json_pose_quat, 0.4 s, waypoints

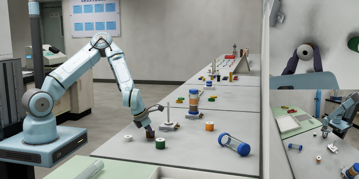R 530 178 33, 35 30 -89, 65 -76 0, 39. Camera 967 -1145 498, -35 92 -18, 93 36 -3
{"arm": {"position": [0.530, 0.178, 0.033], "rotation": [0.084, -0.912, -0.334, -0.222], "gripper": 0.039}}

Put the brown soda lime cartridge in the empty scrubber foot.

{"arm": {"position": [0.536, 0.214, 0.112], "rotation": [0.093, -0.898, -0.370, -0.219], "gripper": 0.035}}
